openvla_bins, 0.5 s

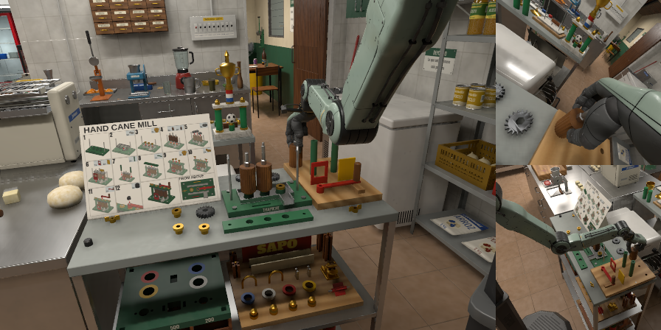R 182 -71 1257, 4 92 39, -16 -38 91, 41, tips 19 25 148, 32 85 150, 8 86 150, -13 49 73. Camera 515, -5 -92 -39

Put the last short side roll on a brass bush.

103 100 82 128 120 124 57 128 128 128 128 128 128 128 128 128 128 129 126
